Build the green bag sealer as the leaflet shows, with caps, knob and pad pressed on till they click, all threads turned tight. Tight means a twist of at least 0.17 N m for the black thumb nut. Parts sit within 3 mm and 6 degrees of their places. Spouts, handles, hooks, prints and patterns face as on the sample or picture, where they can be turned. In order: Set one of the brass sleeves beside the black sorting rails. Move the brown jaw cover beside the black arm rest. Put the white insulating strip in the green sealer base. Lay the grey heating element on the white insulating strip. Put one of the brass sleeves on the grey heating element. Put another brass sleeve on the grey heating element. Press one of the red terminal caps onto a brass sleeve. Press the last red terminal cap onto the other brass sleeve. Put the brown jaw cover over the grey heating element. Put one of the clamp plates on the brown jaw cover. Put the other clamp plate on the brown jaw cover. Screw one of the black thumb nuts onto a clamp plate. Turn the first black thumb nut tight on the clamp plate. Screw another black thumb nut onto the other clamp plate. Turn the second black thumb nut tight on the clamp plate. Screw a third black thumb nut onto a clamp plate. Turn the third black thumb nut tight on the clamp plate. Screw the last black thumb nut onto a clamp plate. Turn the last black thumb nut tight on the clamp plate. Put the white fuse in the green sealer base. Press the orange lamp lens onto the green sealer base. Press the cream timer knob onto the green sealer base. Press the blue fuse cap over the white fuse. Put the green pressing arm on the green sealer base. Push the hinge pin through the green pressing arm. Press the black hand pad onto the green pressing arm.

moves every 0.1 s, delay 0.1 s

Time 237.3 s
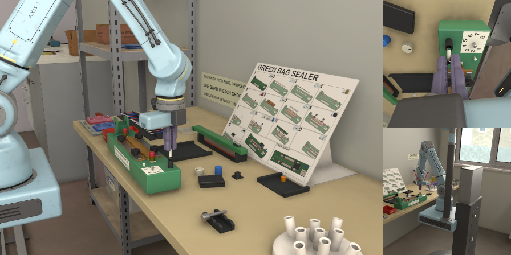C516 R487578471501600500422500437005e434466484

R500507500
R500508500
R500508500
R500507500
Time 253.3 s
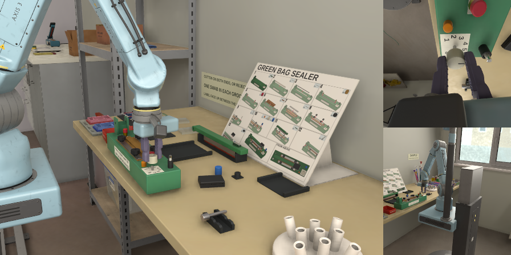C516 R473584465500600499580501560024e432464454

R500500500
hold
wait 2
R500501500500501500500
R501502500500502499500
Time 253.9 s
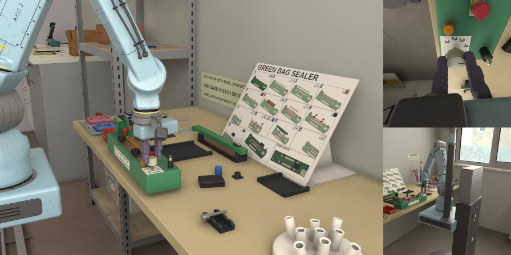C516 R473585465499600499579501561024e433464454

R501504500
R500505500500501500500
R499506500
R500506500
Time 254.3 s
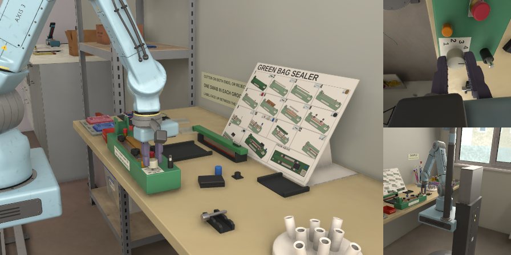C516 R474586465500600499580501559024e434465455

R500507500
R500504500
hold
hold
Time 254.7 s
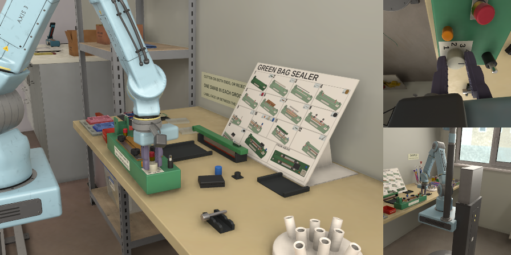C516 R473588465500600499581501559024e436466455

R500503500
R500505500
R500507500
R500508500
R500510500
R500510500
